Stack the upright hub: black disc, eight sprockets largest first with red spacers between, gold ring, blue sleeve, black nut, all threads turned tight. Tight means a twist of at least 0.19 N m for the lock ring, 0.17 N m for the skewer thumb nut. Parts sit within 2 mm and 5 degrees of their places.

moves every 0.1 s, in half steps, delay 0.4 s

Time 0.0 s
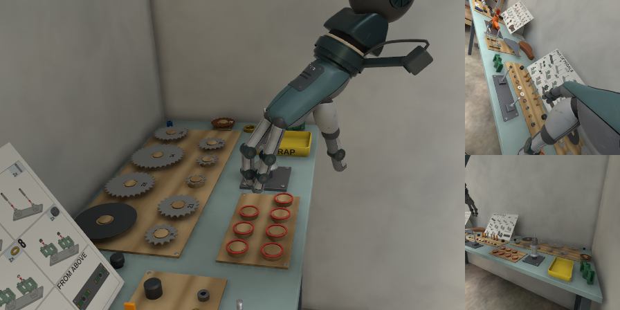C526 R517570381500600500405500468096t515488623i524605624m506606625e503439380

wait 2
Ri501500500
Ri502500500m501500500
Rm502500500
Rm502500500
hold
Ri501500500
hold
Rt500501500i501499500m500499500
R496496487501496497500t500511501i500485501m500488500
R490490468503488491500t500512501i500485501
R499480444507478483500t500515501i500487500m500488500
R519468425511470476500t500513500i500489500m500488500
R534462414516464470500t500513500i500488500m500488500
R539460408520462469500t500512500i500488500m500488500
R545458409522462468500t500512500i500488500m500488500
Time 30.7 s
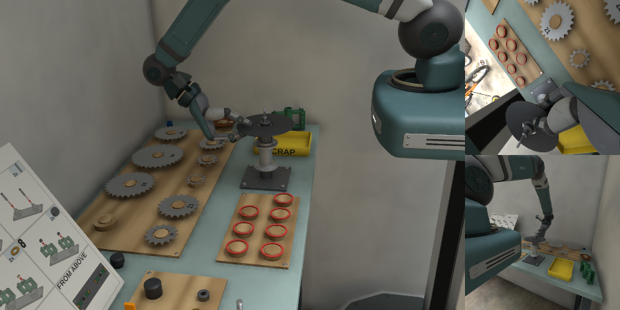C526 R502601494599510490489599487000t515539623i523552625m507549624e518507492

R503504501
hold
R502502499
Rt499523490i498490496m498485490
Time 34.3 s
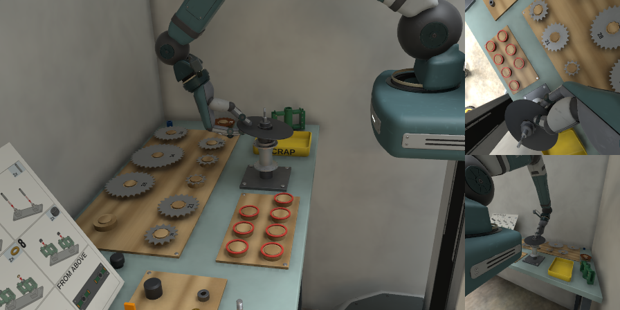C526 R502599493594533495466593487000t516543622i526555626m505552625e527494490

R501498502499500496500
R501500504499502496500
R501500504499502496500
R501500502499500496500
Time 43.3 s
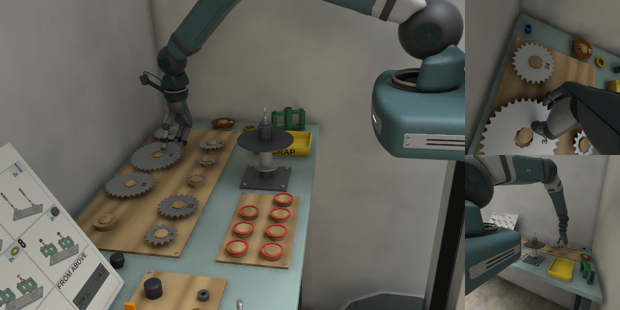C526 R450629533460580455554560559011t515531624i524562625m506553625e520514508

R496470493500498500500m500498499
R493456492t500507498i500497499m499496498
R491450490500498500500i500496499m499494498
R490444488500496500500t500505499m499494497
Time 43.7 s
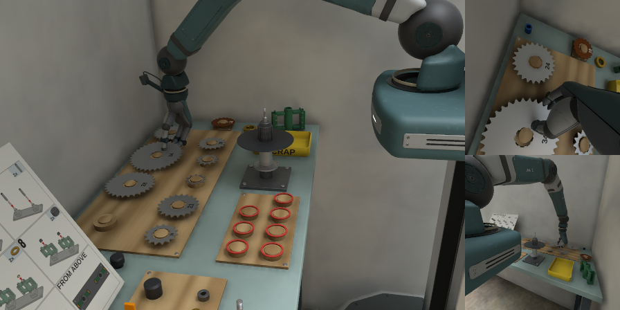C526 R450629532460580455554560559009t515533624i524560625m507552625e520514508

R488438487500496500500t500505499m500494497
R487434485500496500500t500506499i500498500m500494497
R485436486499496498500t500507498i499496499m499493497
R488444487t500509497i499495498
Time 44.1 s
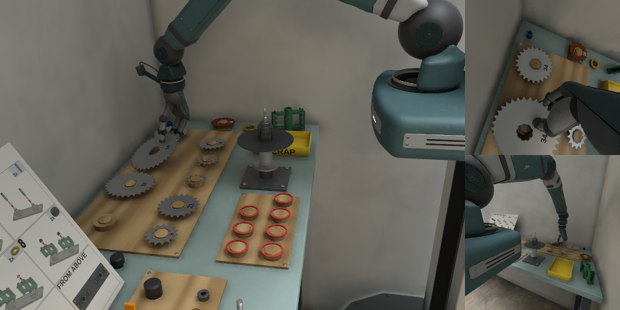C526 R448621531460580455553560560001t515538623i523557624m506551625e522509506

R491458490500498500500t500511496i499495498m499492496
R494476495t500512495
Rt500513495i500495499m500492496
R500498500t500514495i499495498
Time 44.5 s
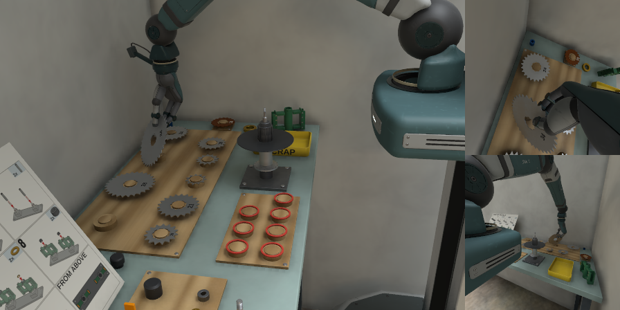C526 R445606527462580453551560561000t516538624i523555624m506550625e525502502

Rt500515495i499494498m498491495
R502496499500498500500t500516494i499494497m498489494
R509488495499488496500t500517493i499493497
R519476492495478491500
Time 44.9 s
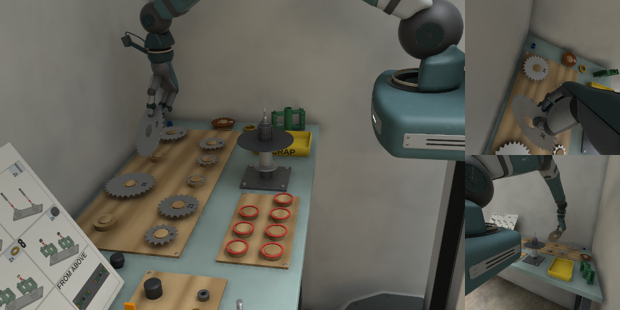C526 R444602526462580453551560562000t516539623i523555624m507549625e525501502

R529462487491466486500t500519492i498492497m502490494
R536452482488456483500
R540450479486452481500t500521491i498491497m501489494
R539450477484450482500
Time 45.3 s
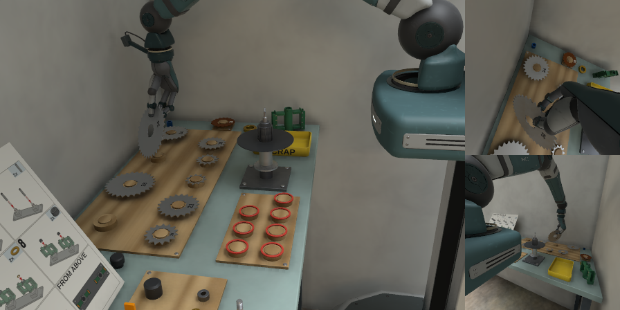C526 R445601526465580452549560563000t516539624i523554624m502548624e526501502

R539450477482450483500t498523490i499491496
R540452479480452483500
R540456479478452484500
R540462479476452484500t498523489i498490496m497488492
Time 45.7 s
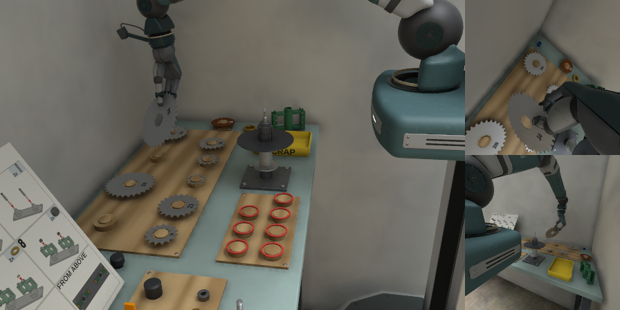C526 R453592522490579439536560571000t517539624i523554624m508548625e527498501

R539470477475452487500
R539476477475454487500
R541482477472454486500
R541488477471454486500
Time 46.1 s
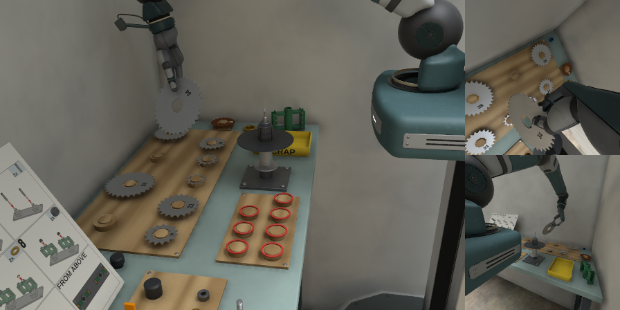C526 R464580515527567431515568572000t517540624i524553624m507548625e528497500

R539494477469456487500
R539500477469456489500
R540506475467458489500t497522489
R540510475467458487500
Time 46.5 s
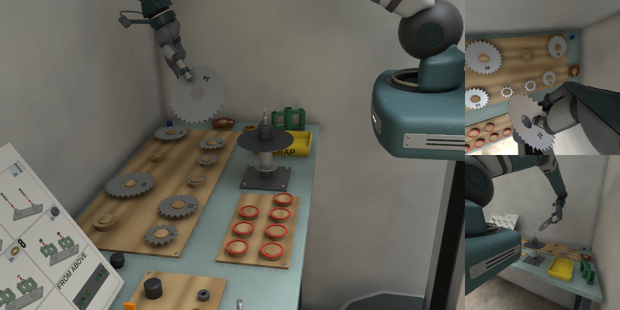C526 R473575510556550434499580560000t517540623i524553624m508549625e527497499

R540514475465458488500
R540520475463460488500
R540522473463460488500
R540522473464462490500t496523490i498491496m497488493
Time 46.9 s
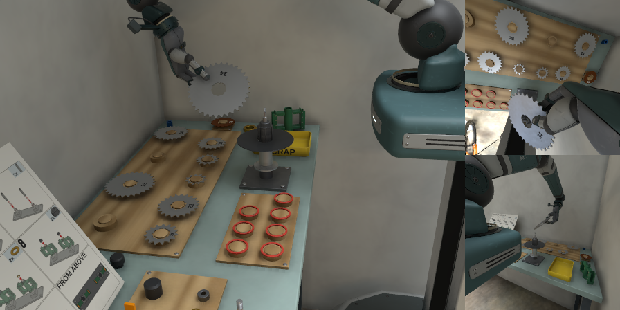C526 R481575506577533445491590542000t517540623i524553624m508549625e526499498

R542522472463464488500
R542522474461464489500
R537532476464468490500
R530544480470474492500
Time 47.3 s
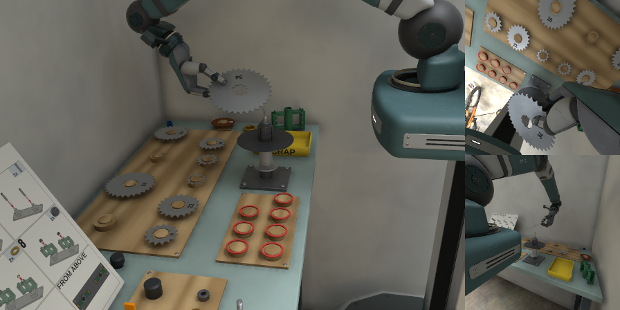C526 R491578501593514465490599513000t517540623i524553624m508548625e523501496

R517554488484486495500
R508558498
R501552502
R501538502
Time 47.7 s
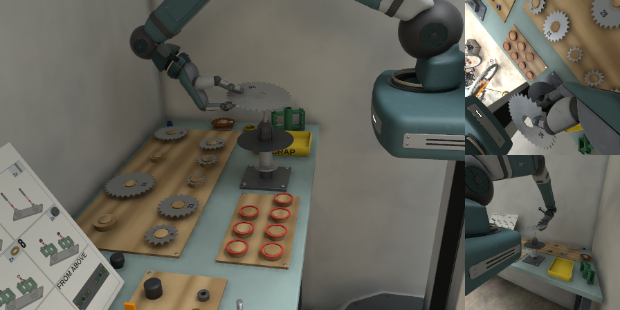C526 R499583496599500488498599484000t517540624i523553624m507549625e520504493

R500520500500500500500
hold
hold
Rt496523489
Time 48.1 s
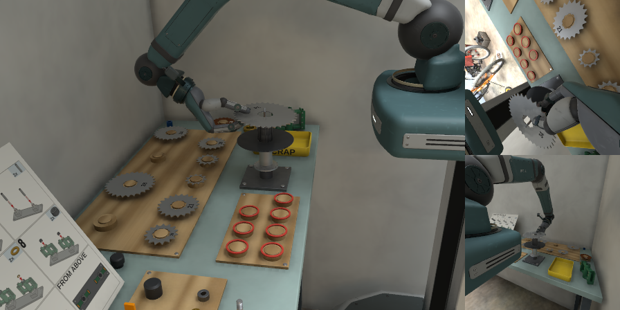C526 R502594494600497495502597477000t517540624i523553624m507549625e516511492

R501500502
R500504506496500501500
R501508510495498504500
R501508510497500503500
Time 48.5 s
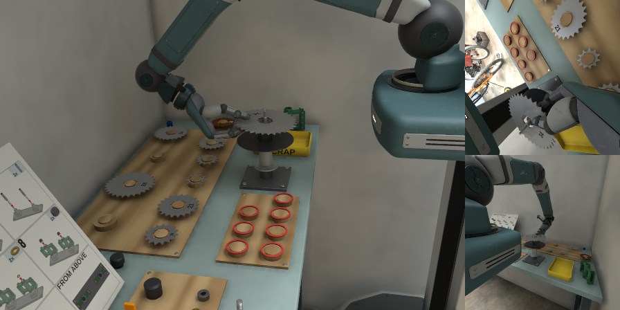C526 R502597494600497495501597477000t517540624i523553624m507549625e516513493

R500504508
R502500512500502500500
R504498513500504500500
R501498504501500502500
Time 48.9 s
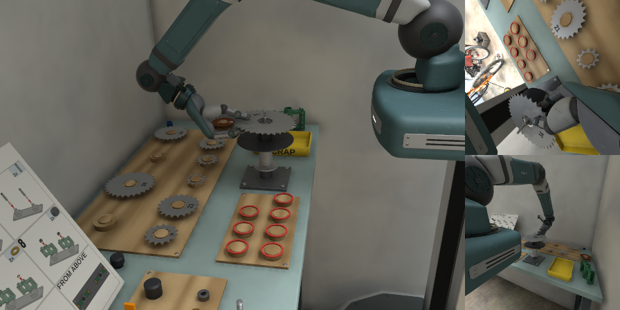C526 R502598496600499495500597475000t516540624i523553624m507549625e516513493

R499496490
R498496488501496502500t495523489m498486491
hold
hold
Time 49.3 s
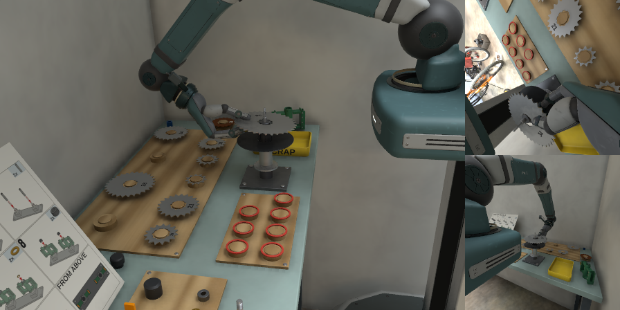C526 R502598498600500493499597475000t516540624i523553624m507549625e516513495

hold
R500498500501502497500
R500498500505504496500
R500500500506506498500
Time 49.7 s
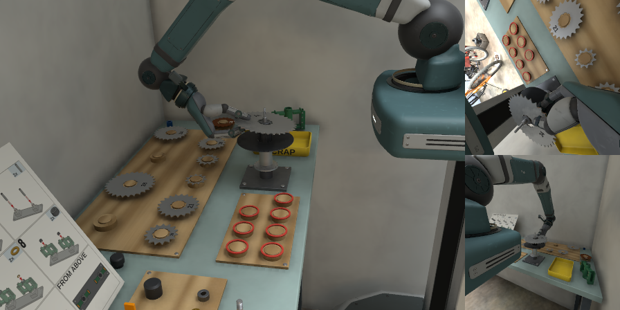C526 R502598497600501495498597475000t515540624i523553624m506549625e516512494

R500500500506504498500
R500498500505504496500
R500500500505506496500
R500500500506506498500
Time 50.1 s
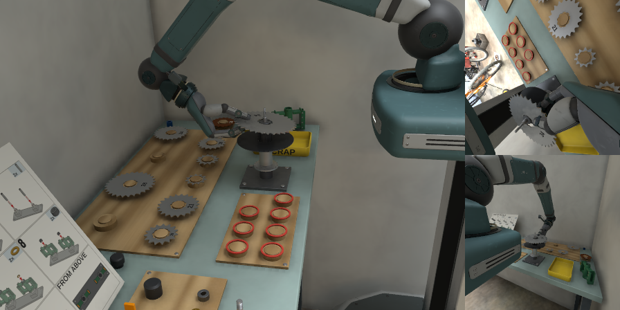C526 R502598497600500493498597477000t515539624i523553624m505549625e516513494

R502500499506504498500
hold
hold
hold
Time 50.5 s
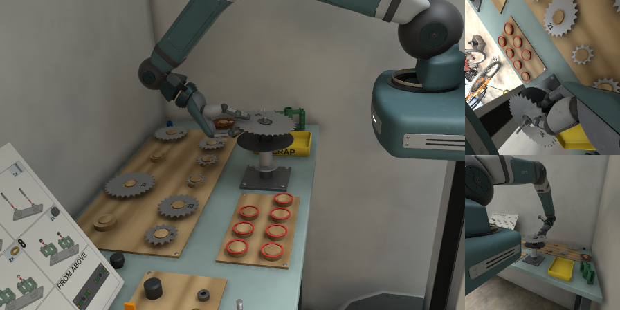C526 R502598497599499489499598481000t515539624i523553624m505549625e516513495

R500502500502502499500
R501504497504502499500
R501506497504502499500
R502506499
R501504502
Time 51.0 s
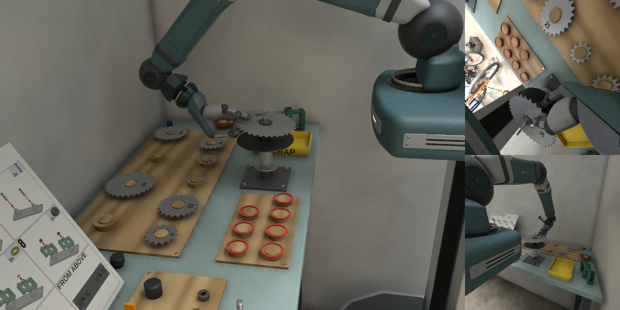C526 R502598496599498488499599483000t515539624i523553624m505549625e516513495

R499502503
R499502503499500498500
hold
R501502502499500496500
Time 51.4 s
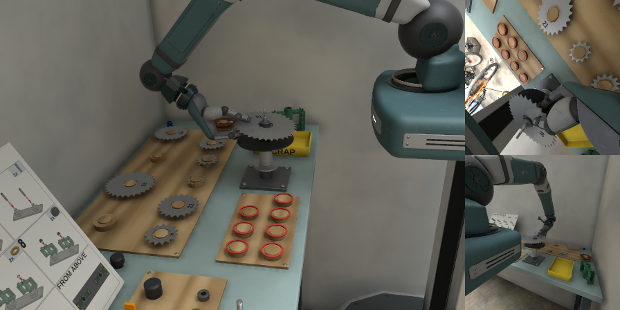C526 R502599496599498486499599485000t515539624i523553624m505549625e516513495

hold
R500502500499500496500
R497502499499500496500t495522489
R499504498499500496500
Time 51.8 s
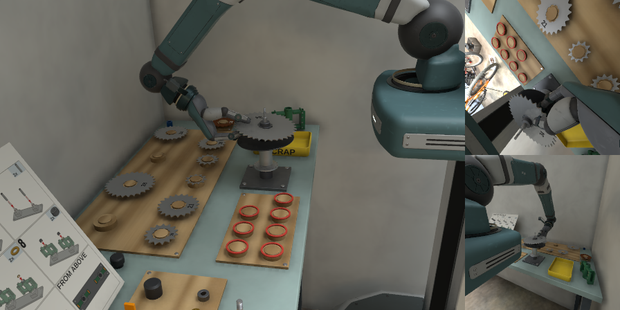C526 R502600496599498486500599485000t515539624i523553624m505549625e516514495

R499502498499500496500
R499502498
R502502499499500498500
hold
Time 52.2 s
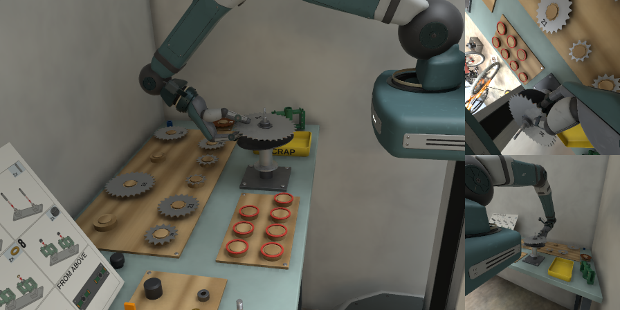C526 R502600497599495486502599484000t515539623i523553624m505549625e515516495

hold
hold
Rt497512495i499496498m500493496
R500502500t500501500i500500501m500499500
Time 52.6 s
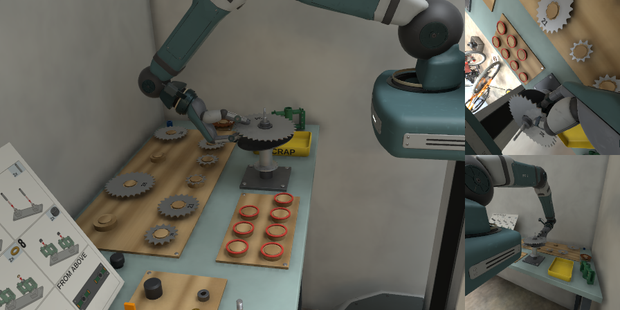C526 R502601496599494486504599484000t515539623i523552624m505548625e514517495

Rt500498500i500502500m500502500
Rt500497500i500504500m500504500
hold
Ri500502500m500503500
Ri500499500m500503501
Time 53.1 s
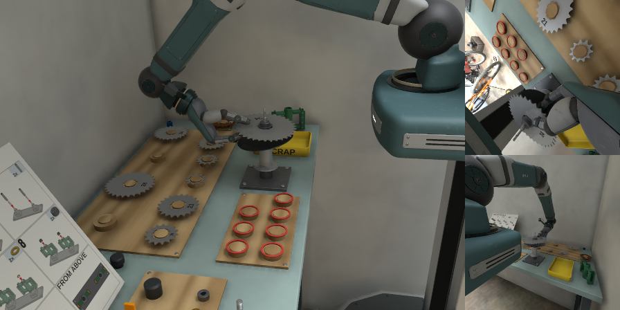C526 R502601496599494486504599484000t515538624i523553624m506548625e514517495

Rt500501500i500498500m499504501
R496502501
R487502504m499505501
R481504506
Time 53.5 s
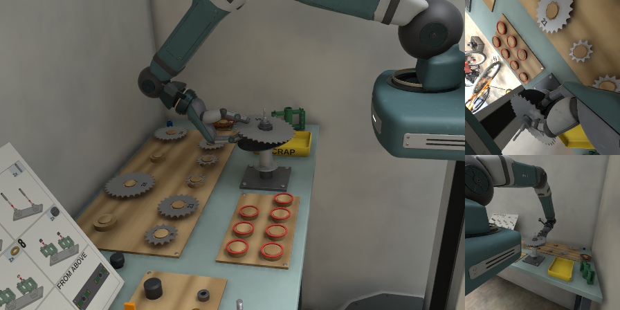C526 R501601496599494486504599484003t515535624i523556624m506549624e514517495

R479506507m500503501
R478510505
R478514505
R478518505m500501501
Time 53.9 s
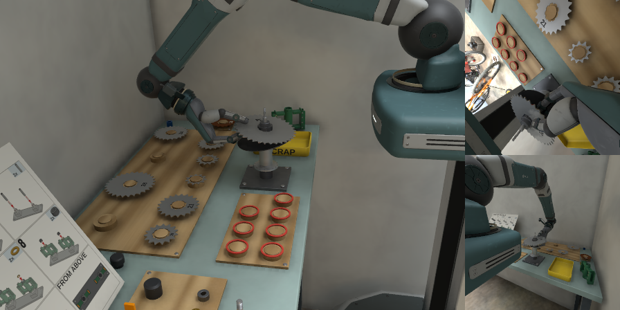C526 R500601497599494486504599484003t515536624i523555624m505552625e514519495

R480522504i500498499
R480508504m500499500
R480482504m500498499
R483462505i500500501m500500499
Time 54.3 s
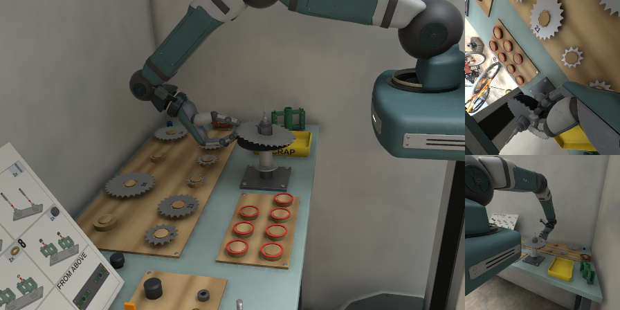C526 R495604498599493486504599484004t515536624i523555624m505554625e512527496

R487456504i500503501m501504499
R490466503t500499500i500504501m501505500
R494482502i500504501
R498496501m501502501
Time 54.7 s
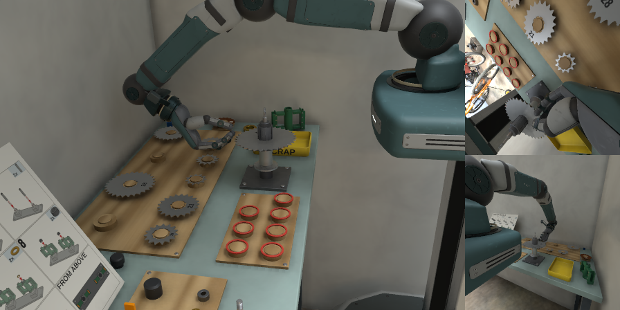C526 R491604499599493486505599484003t515536624i523553623m505554626e511530496

hold
hold
R495506491504498511500t500487501i500513500m500513500
R491512484508498527500t500477501i500519501m500522500
